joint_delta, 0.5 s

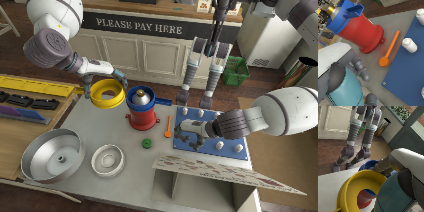R joints 124 52 -116 83 -48 91 62, 664 -338 258, 1 0 -100, -79 61 -1, 119, tips 21 -17 150, 31 134 152, 6 131 155. L joints 93 41 -93 97 100 -44 -67, 676 34 81, 25 -7 -96, 28 96 0, 16, tips 24 -33 133, 26 -83 135, 8 -54 93. Torso joints 486. Camera 1017 26 712, -60 -22 -77, -37 93 3

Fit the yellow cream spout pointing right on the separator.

R522520499669498414619494t497516502i499482505m501487502 L499499499499499501500501t500500500i500500500m500500500 T501
